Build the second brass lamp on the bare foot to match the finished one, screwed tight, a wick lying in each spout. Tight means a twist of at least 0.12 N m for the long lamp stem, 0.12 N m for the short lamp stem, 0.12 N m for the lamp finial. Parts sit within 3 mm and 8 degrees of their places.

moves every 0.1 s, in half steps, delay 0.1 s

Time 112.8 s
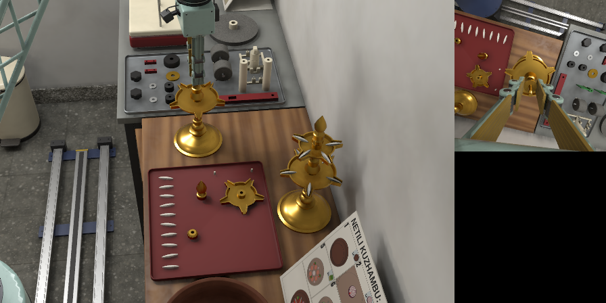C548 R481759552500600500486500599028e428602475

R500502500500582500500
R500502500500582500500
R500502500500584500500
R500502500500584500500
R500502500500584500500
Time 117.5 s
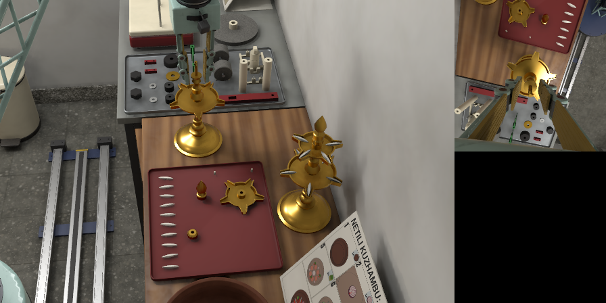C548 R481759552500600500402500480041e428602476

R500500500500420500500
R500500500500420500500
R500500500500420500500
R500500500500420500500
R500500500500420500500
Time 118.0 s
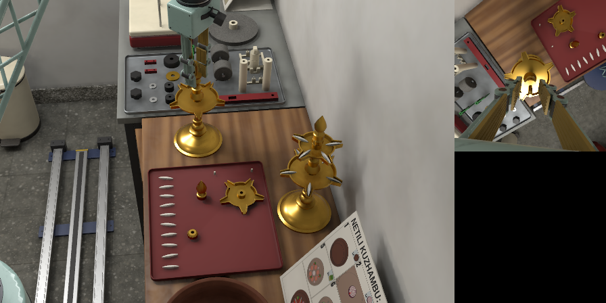C548 R481759552500600500442500419041e428602476

R500500500500420500500
R500500500500422500500
R500500500500420500500
R500500500500420500500
R500500500500420500500
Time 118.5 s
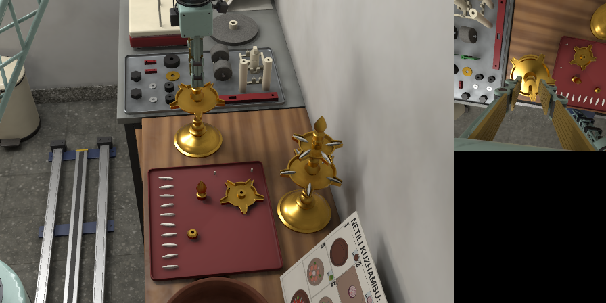C548 R481759552500600500513500401041e428602475

R500500500500420500500
R500500500500420500500
R500500500500422500500
R500500500500422500500
R500500500500420500500
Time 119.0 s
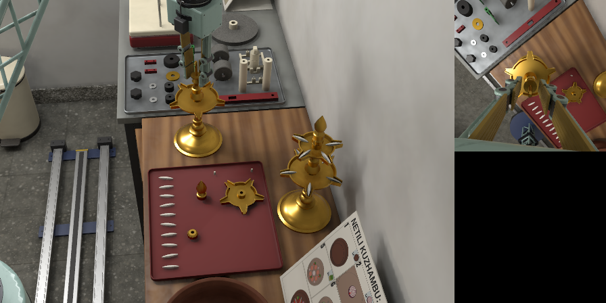C548 R481759552500600500581500442041e428602475

R500500500500420500500
R500500500500420500500
R500500500500420500500
R500500500500420498500
R500500500500422498500
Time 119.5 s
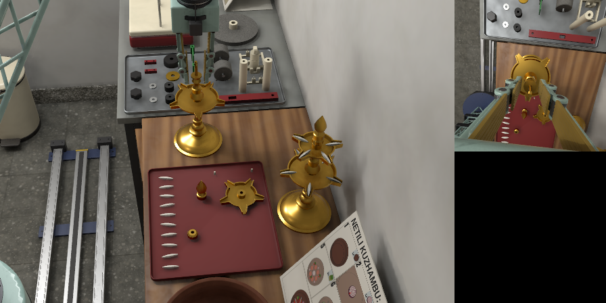C548 R481759552500600500599500513041e428602475

R500500500500422500500
R500500500500420500500
R500500500500420500500
R500500500500420500500
R500500500500420500500
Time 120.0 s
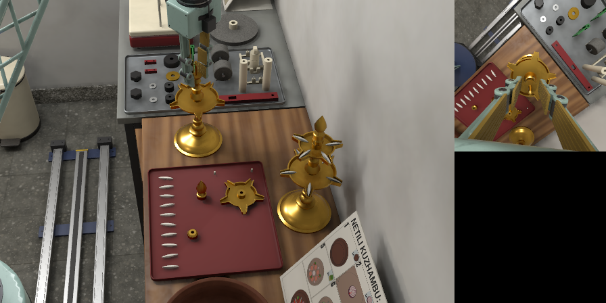C548 R481759552500600500564500577041e428602475

R500500500500422500500
R500500500500422500500
R500500500500420500500
R500500500500420500500
R500500500500420500500
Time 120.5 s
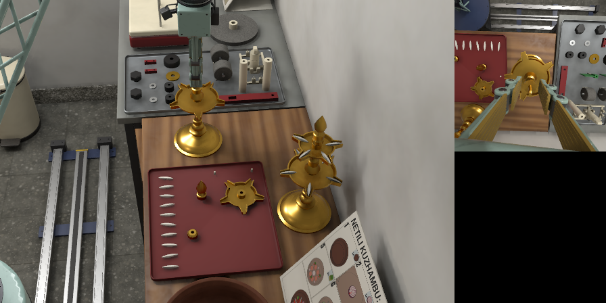C548 R481759552500600500494500600041e428602476

R500500500500420500500
R500500500500422500500
R500500500500434500500
R500500502500464500500
R500500500500490500500
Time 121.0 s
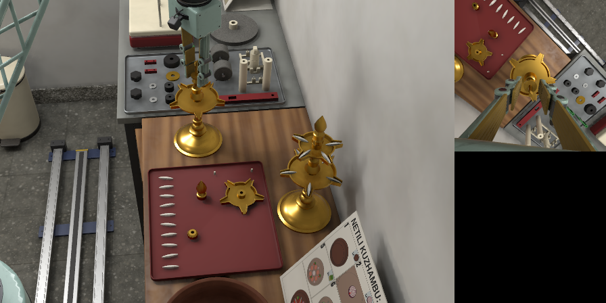C548 R481759552500600500433500574041e428602476

R500500500
R500500500500500500482
hold
R500500500
hold
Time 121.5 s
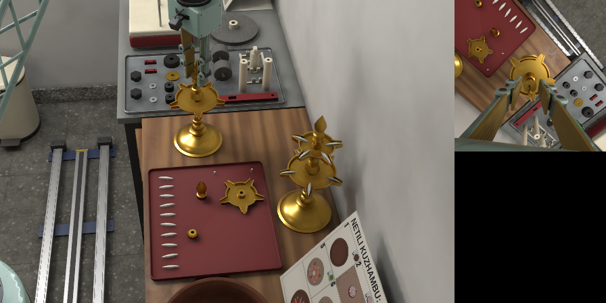C548 R481759552500600500432500573036e428602476

hold
hold
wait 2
R500500500500536500500
R500500500500570500500
R500500500500582500500
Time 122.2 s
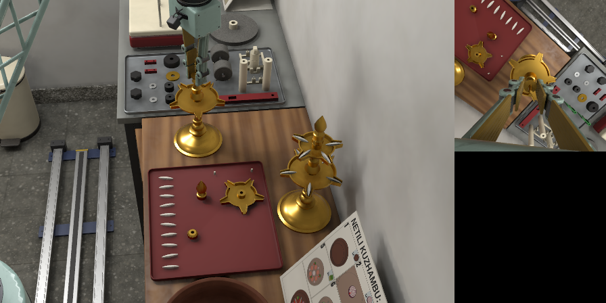C548 R481759552500600500439500579028e428602476

R500500500500584500500
R500500500500584500500
R500500500500584500500
R500500500500582500500
R500500502502584498500
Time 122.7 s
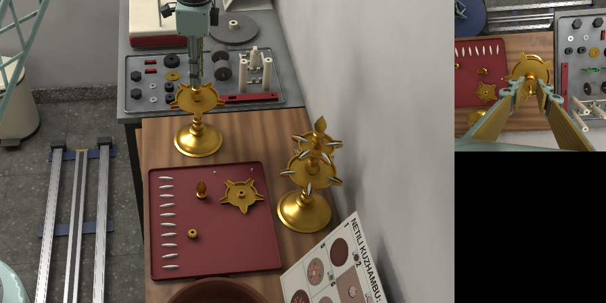C548 R481759552500600499511501599029e428602476

R500500502500584498500
R500500502500582500500
R500500502500582500500
R500500500500584502500
R500500500500584500500
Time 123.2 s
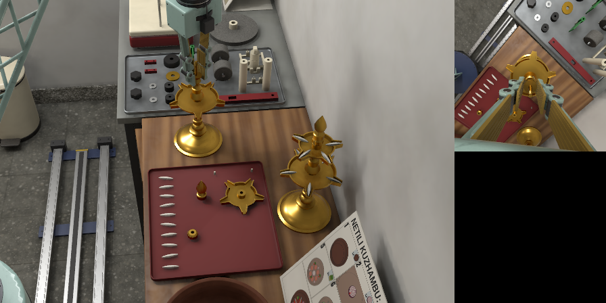C548 R481759552500600500577500564028e428602475

R500500500500584502500
R500500500500584502500
R500500500500584500500
R500500500500584500500
R500500500500582500505
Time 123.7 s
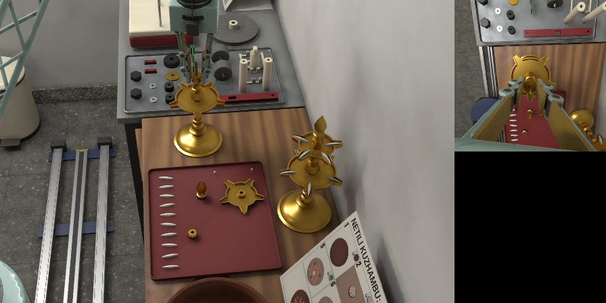C548 R481759552500600500599500485029e428602475

R500500500500582500500
R500500500498582500504
R500500500500584500500
R500500500500584500500
R500500500500584500500
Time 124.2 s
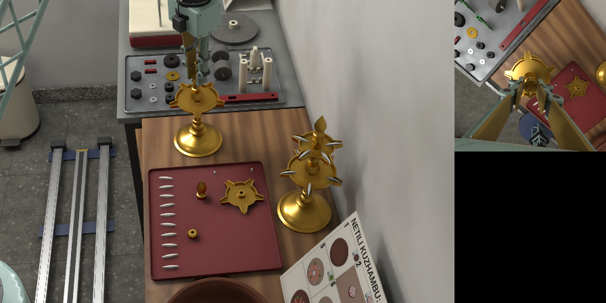C548 R481759552500600500561500421029e428602476

R500500500500584500500
R498500500500584500500
R500500500500582500500
R500500500500584500500
R500500500500584500500
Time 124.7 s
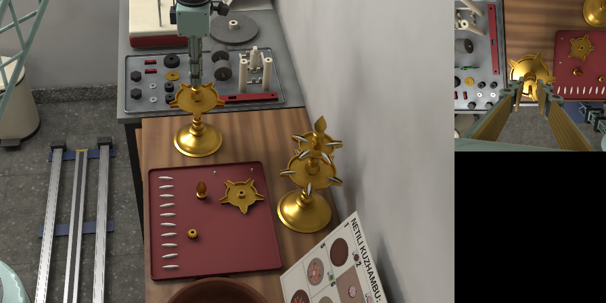C548 R481759552500600500488500401028e428602476

R500500500502584500500
R500500500502582500500
R500498500500584500500
R500498502498584500500
R500500502498584500500
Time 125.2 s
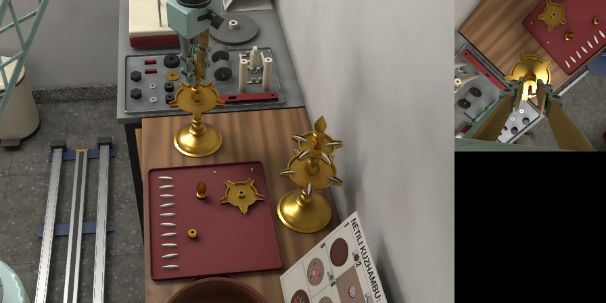C548 R481759552500600501423501437029e428602475

R500500500500584500500
R500500500502582500500
R500500500502584500500
R502500500500584500500
R502500500498578500500
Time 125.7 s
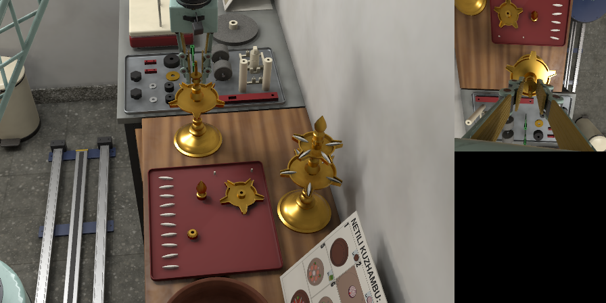C548 R481759552500600500400500500029e428602475

R500500500500548500500
R500500500500520500500
hold
hold
R500498500500500500514
hold
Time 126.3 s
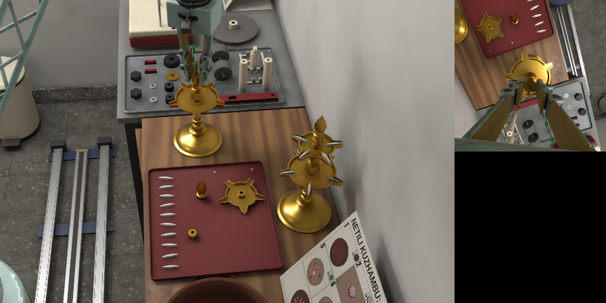C548 R481759552500600500407500537028e428602476

hold
hold
hold
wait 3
R500502500500466500500
R500500500500434500500
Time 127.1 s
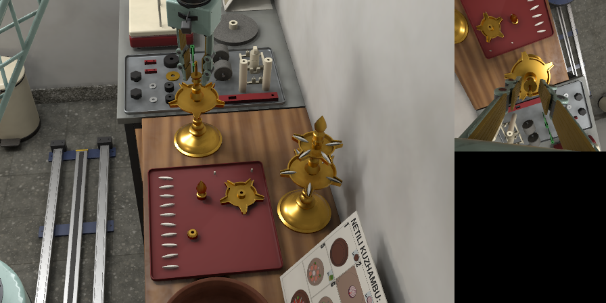C548 R481759552500600500407500537042e428602476

R500500500500420500500
R500500500500420500500
R500500500500418500500
R500500500500420500500
R500500500500420500500
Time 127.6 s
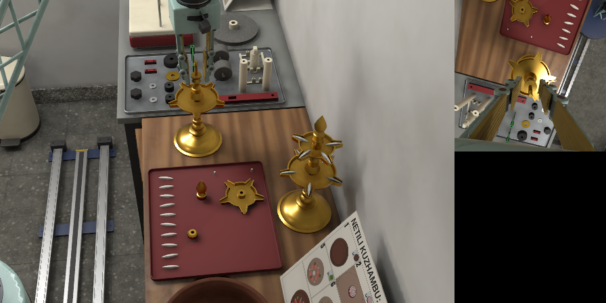C548 R481759552500600500403500476042e428602476

R500500500500420500500
R500500500500420500500
R500500500500420500500
R500500500500420500500
R500500500500420500500
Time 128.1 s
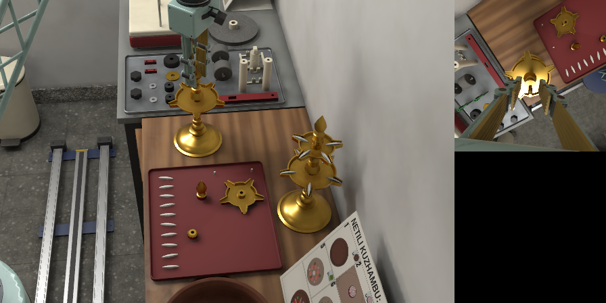C548 R481759552500600500452500412042e428602476

R500500500500420500500
R500500500500420500500
R500500500500420500500
R500500500500420500500
R500500500500420500500
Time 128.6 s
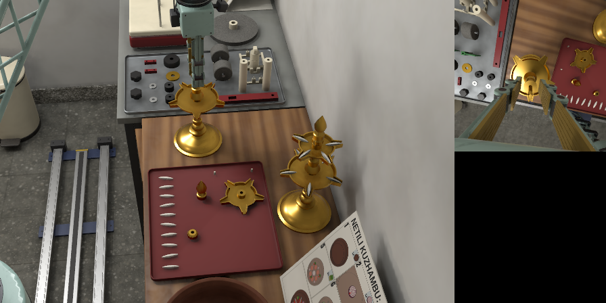C548 R481759552500600500518500402042e428602475

R500500500500420500500
R500500500500422500500
R502500500500420500500
R500500500500420500500
R500500500500420498500
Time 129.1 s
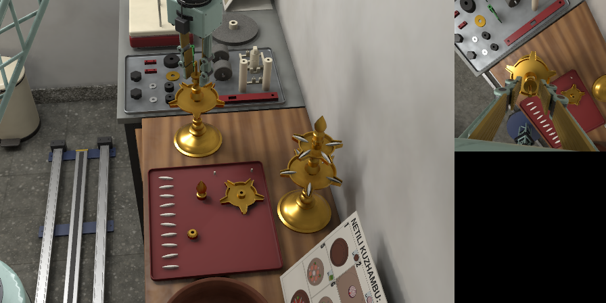C548 R481759552500600500585500447042e428602476

R500500500500420498500
R500500500500426500500
R500500500500454500500
hold
hold
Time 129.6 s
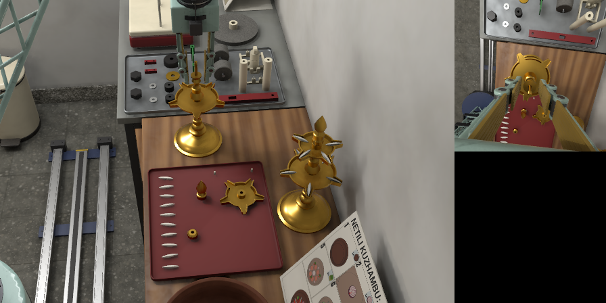C548 R481759552500600500600500509042e428602475

R500500500500502500481
hold
hold
hold
hold
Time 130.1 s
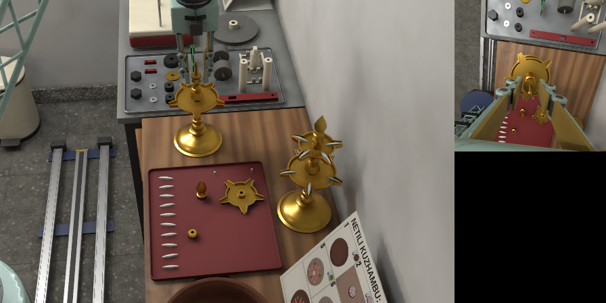C548 R481759552500600500600500509032e428602475

hold
hold
hold
R500500500500532500500
R500500500500566500500
R500500500500580500500
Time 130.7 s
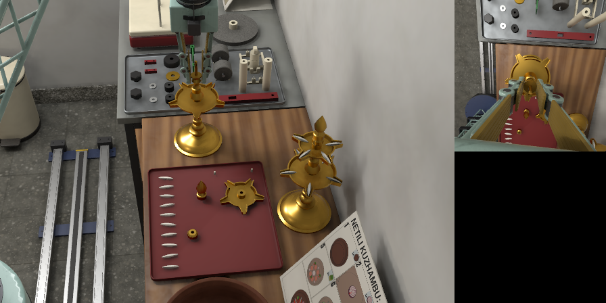C548 R481759552500600500600500494028e428602475

R502500500500582500500
R502500500500582500500
R502500500500576500500
R500500500500548498500
hold
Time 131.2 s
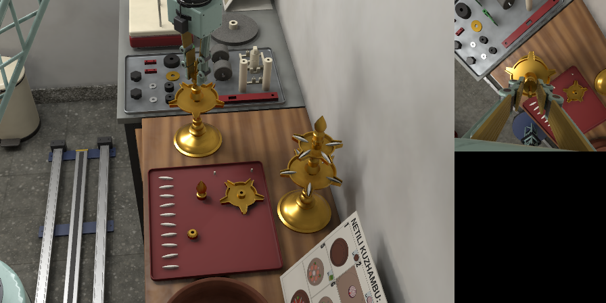C548 R481759552500600500571500430028e428602476

R500500498500504500500
hold
hold
R500500500500500502513
hold
hold
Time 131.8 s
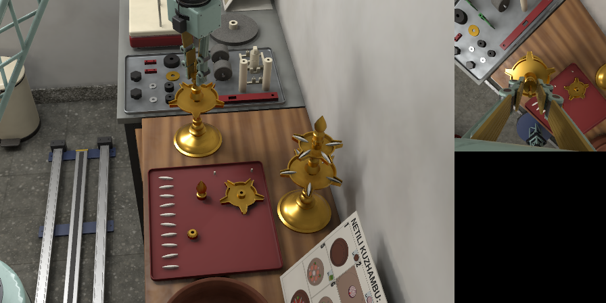C548 R481759552500600500570500428028e428602476

R500500498500502500500
hold
R500500500
hold
hold
R500480500
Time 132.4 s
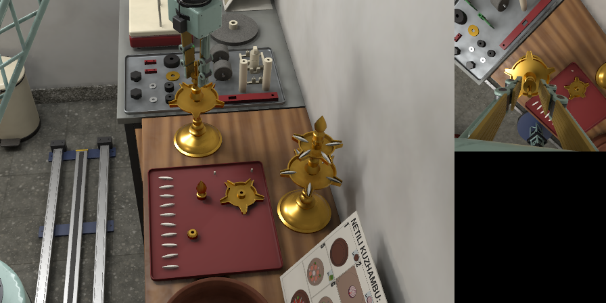C548 R481759552500600500569500428041e428602475

R500456500
R500432500
R498428500
R491446493498502500500
R481468486498504500500
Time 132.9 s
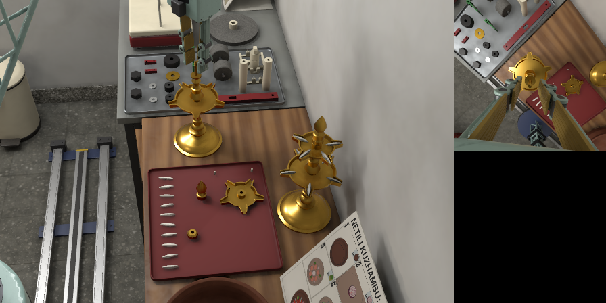C548 R481745552500600501569500428041e425597471

R470502477500510500500
R461528469500516502500
R452552460500522502500
R449566454498526500474
R452574444498528500500
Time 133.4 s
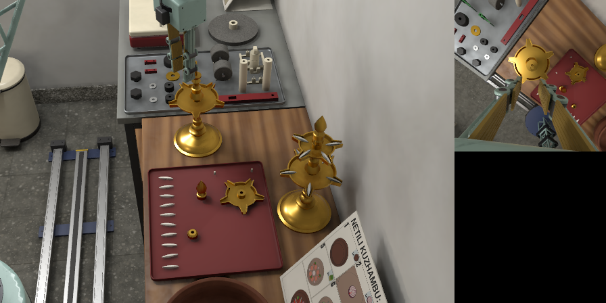C548 R471751544500600500558500419041e420592467

R460574441500530502500
R473576435500530502500
R484576432500528502500
R496578429500528502500
R506580430498530502500
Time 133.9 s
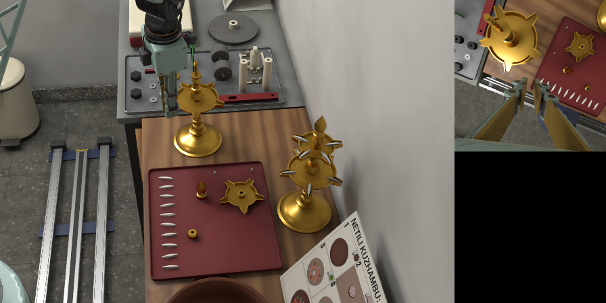C548 R463769529501600501537500407015e421593468

R507584438498530502500
R508590451498528500500
R506598462498528498500
R503598474498528498500
R502590484500524500500
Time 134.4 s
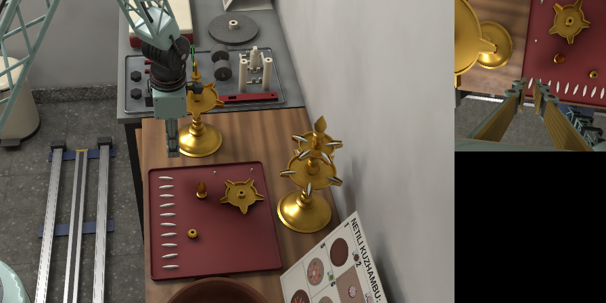C548 R465793514500600500510500400015e433603473

R501578490500520500500
R501558494500514498500
R498540498500508498500
R500520500
hold
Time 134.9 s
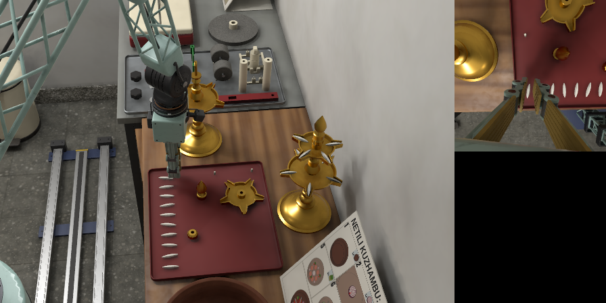C548 R465812512500600500493500400015e441616482

hold
hold
R498522500500502500500
R498540500500504500500
R500538502
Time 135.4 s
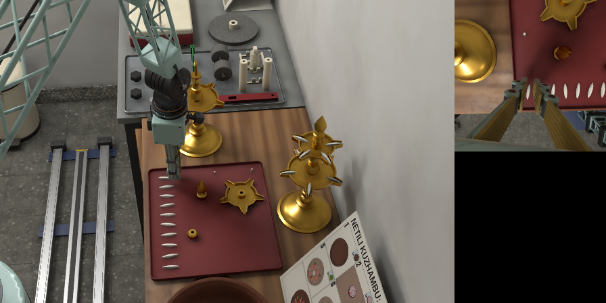C548 R465816512500600500492500400015e442618483

R500516500
hold
R500502500500500500491
hold
hold
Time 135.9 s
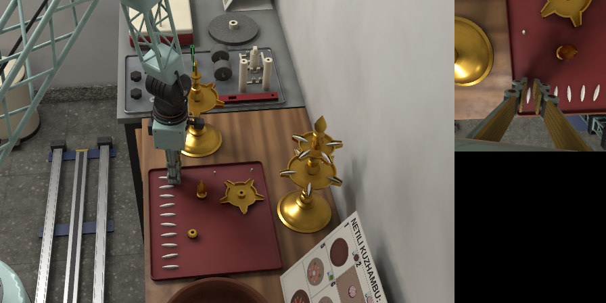C548 R465819512500600500491499400014e444622485

hold
hold
hold
R500480500502498500500
R500458500502494500500
R498444502500482500500
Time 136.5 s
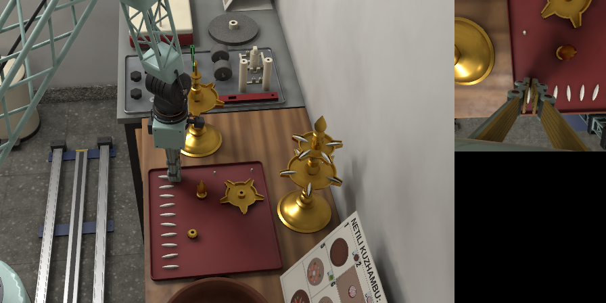C548 R465818512500600500492500400005e443621484

R497446506498470500500
R499448510498462500500
R497446512500462500500
R496448516500462500500
R492450517498462500500
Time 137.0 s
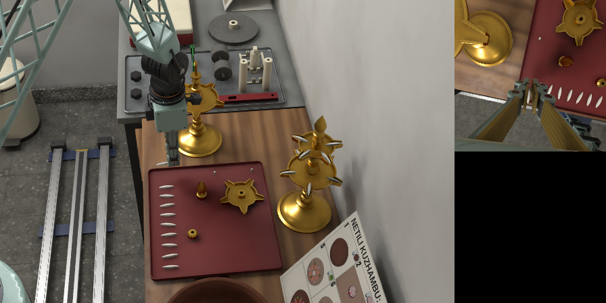C548 R464802514500600501522500402005e437609478

R492452521498464502500
R491452523500464502500
R491452525500462500500
R489454527500462500500
R488458531500464500500
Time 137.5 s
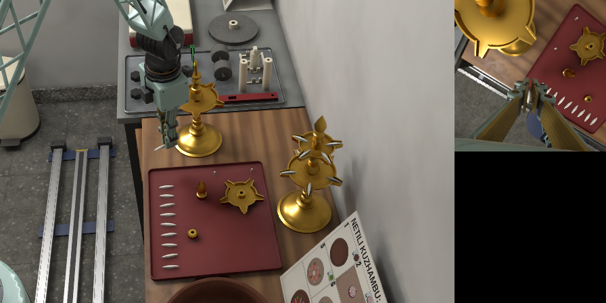C548 R462790519500600500551500414005e429601474

R490460533500464502500
R488460535500462502500
R488462537500462502500
R488462539500464500500
R488464539500464500500
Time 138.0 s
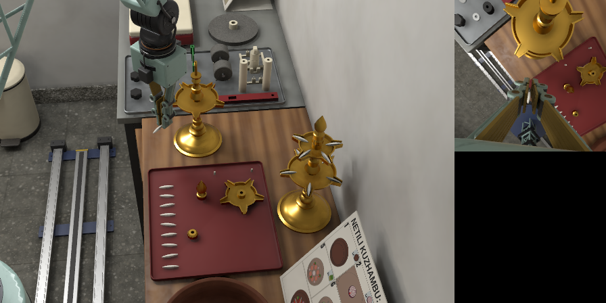C548 R458778529500600500580500440005e422597472

R489466541500462500500
R491468541500462500500
R495470546502464502500
R497472546502464502500
R501476546504464500500
